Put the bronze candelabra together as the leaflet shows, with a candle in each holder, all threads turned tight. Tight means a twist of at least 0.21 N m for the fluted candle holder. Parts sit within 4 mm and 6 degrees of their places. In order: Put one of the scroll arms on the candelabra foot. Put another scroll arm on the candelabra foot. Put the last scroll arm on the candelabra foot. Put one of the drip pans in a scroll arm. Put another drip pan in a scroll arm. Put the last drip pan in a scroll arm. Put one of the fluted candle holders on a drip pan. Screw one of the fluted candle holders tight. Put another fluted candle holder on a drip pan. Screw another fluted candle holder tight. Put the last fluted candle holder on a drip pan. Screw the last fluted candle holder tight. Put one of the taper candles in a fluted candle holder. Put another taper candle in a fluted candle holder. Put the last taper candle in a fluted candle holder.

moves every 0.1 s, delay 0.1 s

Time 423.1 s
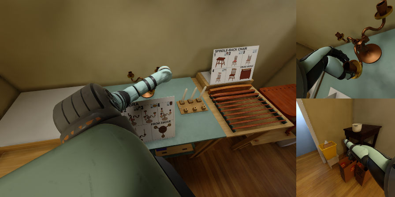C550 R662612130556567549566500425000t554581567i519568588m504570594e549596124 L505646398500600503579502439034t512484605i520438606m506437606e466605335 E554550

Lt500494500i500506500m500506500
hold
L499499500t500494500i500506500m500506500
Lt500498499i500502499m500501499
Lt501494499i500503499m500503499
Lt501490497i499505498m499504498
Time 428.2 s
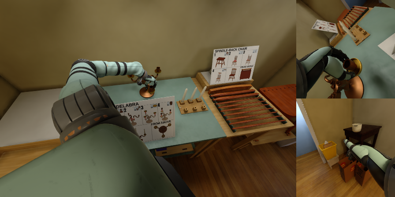C550 R662612130556567549566500425000t554581567i519568588m504570594e549596124 L503646398497600502411499455037t512485604i520435606m505436605e434568347 E554550

L501498499500493498500
hold
hold
L502499500t500499500i500501500m500501500
L503499500i500502500
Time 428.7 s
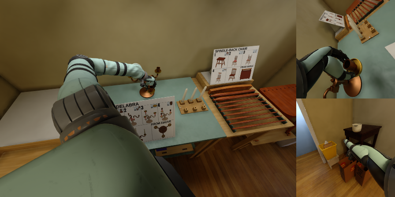C550 R662612130556567549566500425000t554581567i519568588m504570594e549596124 L504646398499600502414500449036t512485604i520436606m505437605e434567347 E554550

L502499500i500501500
L501499500
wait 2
Lt500498500i500503500m500503500
Lt500495500i500506500m500505500
L501499500m500505500
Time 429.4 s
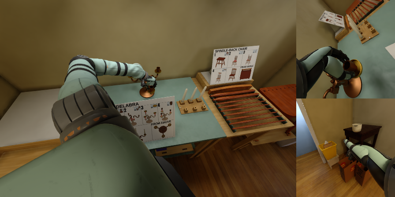C550 R662612130556567549566500425000t554581567i519568588m504570594e549596124 L504646398499600502414500449032t512484604i520439606m505439605e434567347 E554550

Lt500496500m500505500
Lt500496500i500500499m500506500
Lt501494499i499505499m500503499
Lt502482495i498511497m500508496
Lt502477492i498513497m500511495
hold
L500498499t503477492i499514496m499511495
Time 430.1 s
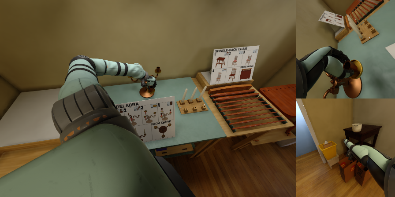C550 R662612130556567549566500425000t554581567i519568588m504570594e549596124 L505646398499600502414500449023t512478604i520443605m506443605e434568347 E554550

L500498499500501500500
L500498500500507501500
L499498500500513501500
L500498500500515500500
L500498500500515500500
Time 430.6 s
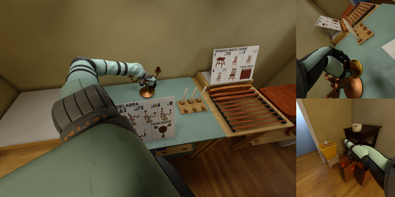C550 R662612130556567549566500425000t554581567i519568588m504570594e549596124 L504646398499600502407500464021t515478604i521444605m504444605e435570346 E554550

L500498499500510500500t500476492i497514496m501512496
Lt499473489i497516495m501513495
Lt499470487i497517494m500514494
Lt499469487i497518494
L500499499500501500500
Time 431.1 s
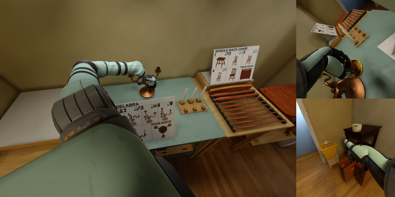C550 R662611129556567549566500425000t554581567i519568588m504570594e549596124 L505646398499600502404500472021t516478604i521444605m504445605e435572346 E554550

L500498499500506500500t499470487
L500498499500510501500
L501498500500508500500
hold
Lt497470487
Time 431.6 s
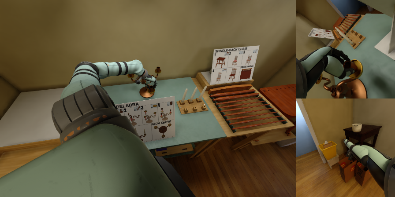C550 R662611129556567549566500425000t554581567i519568588m504570594e549596124 L505646398499600502402500482020t516477604i521444606m503445605e436574346 E554550

hold
L500498499500501501500
L501498499500506501500
L501499499500511500500t495470487
L501499499500508500500
L500498499
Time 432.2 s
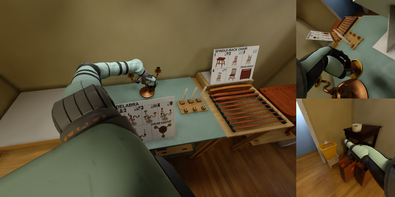C550 R662611129556567549566500425000t554581567i519568588m504570594e549596124 L505646398499600502400499491020t516477604i521444606m503445605e438576346 E554550

hold
L500499499500501500500
L501499499
L501498499500502500500t494470487m502514494
L500498500500507500500
L500499500500511500500
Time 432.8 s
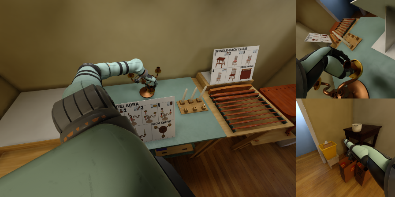C550 R662611130556567549566500425000t554581567i519568588m504570594e549596124 L505646398499600503400499494021t515477604i521444606m504445605e439576346 E554550

L501499499500508501500
hold
hold
Lt498477492i497514496m500511496
Lt498492498i499505499m500504499
Lt500501500i500499500m500499500
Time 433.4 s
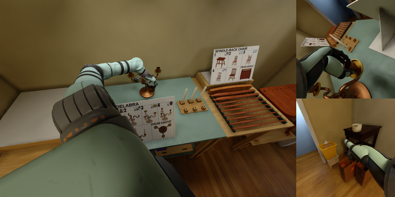C550 R662612130556567549566500425000t554581567i519568588m504570594e549596124 L505646398499600503400499502021t514478604i522444606m505445605e440577346 E554550

Lt500501500i500499500
Lt500501500i500498500m500498500
Lt499502500i500498500m500498500
Lt499505500i500495500m500494500
Lt499509499i499491499m501489499
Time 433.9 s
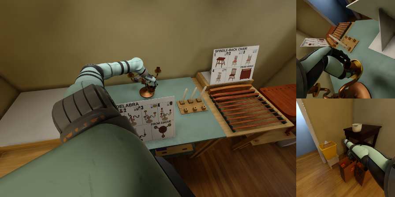C550 R662612130556567549566500425000t554581567i519568588m504570594e549596124 L505646398498600503400498503029t514482605i522440606m504440606e440577347 E554550

Lt499507500i499493500
Lt499504500i498496500m501496500
Li499499500
hold
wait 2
L499498500500487499500t500498500i500501500m500501500
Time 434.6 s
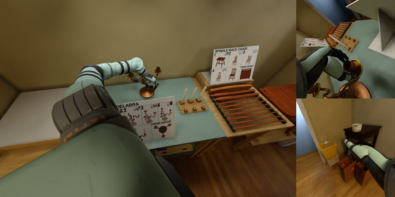C550 R662612130556567549566500425000t554581567i519568588m504570594e549596124 L505646398498600503400498503043t513489604i520433605m505433605e440577347 E554550

L499498499500473499500t500492499i499504499m500504499
L499499499500468500500t500498500i500502500m500502500e486475501
L499499499500471499500t500494500i500503500m500503500
L500498499500483499500t501487498i500507500m500507499
L501499499500494499500t500501500i500501500m500501500
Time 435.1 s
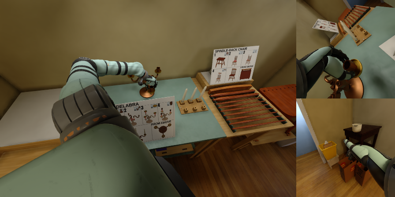C550 R662612130556567549566500425000t554581567i519568588m504570594e549596124 L504646398498600502409499458034t513483604i520437605m505436605e435567347 E554550

L501499500
Lt499508501i500496500m500497501
Lt499504500i500498500
Lt500496500i500505500m500505500
L500499500i500505500
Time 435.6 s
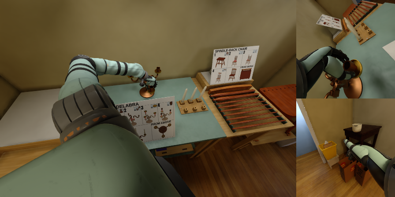C550 R662612130556567549566500425000t554581567i519568588m504570594e549596124 L504646398499600502410500456036t513485604i520436605m506436606e434567347 E554550

Li500505500m500506500
Lt500496500i500505500m500501500
Lt500496500i500505500
L500499500t500501500i500501500m500502499
L500499500500504501500t501489497i499505498m500508497
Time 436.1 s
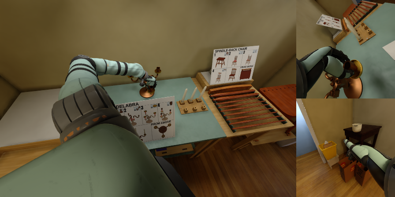C550 R662612130556567549566500425000t554581567i519568588m504570594e549596124 L505646398499600502410500456026t513480605i520442606m506441605e434567347 E554550

L499499501500510501500t502477492i498511496m499513495
L499499501500514500500t503468487i498516495m499516494
L500498500500516500500
L501498500500512500500i498516495m500515494
L501499500500506500500t499470487
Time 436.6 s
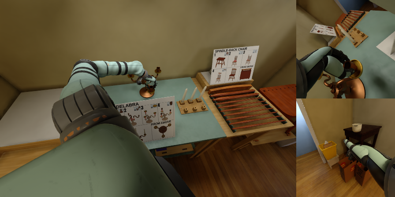C550 R662612130556567549566500425000t554581567i519568588m504570594e549596124 L505646398499600502403499477022t517478604i520443605m505444605e436572346 E554550

hold
L500498499
hold
L500498500500503500500t496470487
L500498500500509500500
L500499499500510500500
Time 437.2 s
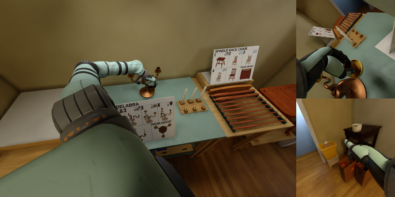C550 R662612130556567549566500425000t554581567i519568588m504570594e549596124 L504646398499600502402499482022t518478604i520443605m505444605e437574346 E554550

L501499499t494470487
hold
hold
hold
L500498499500507500500
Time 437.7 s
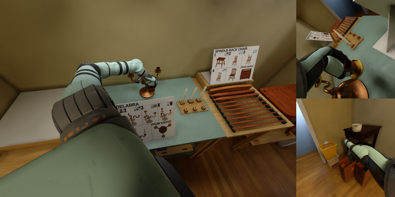C550 R662612129556567549566500425000t554581567i519568588m504570594e549596124 L505646398499600502401499488022t514478604i519442605m505445605e438575346 E554550

L500498499500512501500
L501499498500508501500m499513495
L501499498500503500500
hold
hold
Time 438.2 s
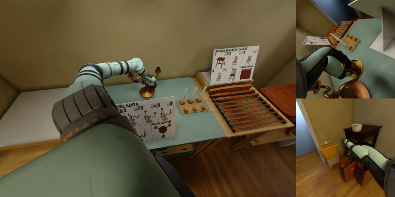C550 R662612130556567549566500425000t554581567i519568588m504570594e549596124 L504646398499600503400499499021t514478604i519442605m504445605e439576346 E554550

Lt498477492i499513496m500509496
Lt499492498i500505499m501503499
Lt500501500i500499500m501500500
Lt500501500i499499500m500499500
Lt500502500i499498500m500498500
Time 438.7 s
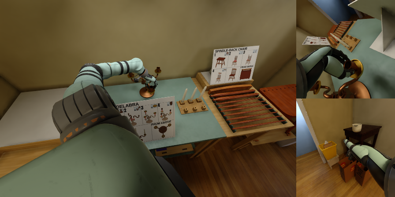C550 R662612130556567549566500425000t554581567i519568588m504570594e549596124 L505646398499600503400499499025t515480604i520441605m504444605e439576346 E554550

Li499498500m500498500
Lt499506500i500494500m500494500
Lt499508500i500492500m501489500
Lt499507500i501495500
Lt499504500m501495500
hold
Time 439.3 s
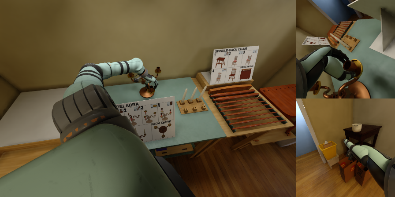C550 R662612130556567549566500425000t554581567i519568588m504570594e549596124 L504646398499600503400499499042t514487604i520433606m505433605e440576347 E554550

Lm500501500
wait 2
L500499499500486500500t500499500i500501500
L499499499500471500500t500491499i500504499m500504499
L499498499500466499500t500498500i500502500m500502500
L500498498501469499500t500494500i500503500m500503500
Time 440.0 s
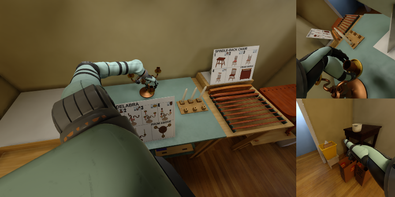C550 R662612130556567549566500425000t554581567i519568588m504570594e549596124 L504646398498600502404498471037t513485604i520435605m505435605e435570347 E554550

L501498498500481499500t501485497i499508499m500508498e500481505
Lt500498500i500502500m500501500
L501499501500499499500t499504500i500499500
Lt499508501
hold
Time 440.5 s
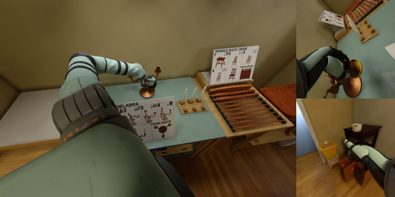C550 R662612130556567549566500425000t554581567i519568588m504570594e549596124 L504646398499600502414500449031t513482604i520438605m505437605e435565348 E554550

Lt500498500i500502500m500502500
L500499499t500495500i500504500m500505500
L501499499i500504500
Lt500496500i500504500m500505500
Lt500497500i500504500m500499500
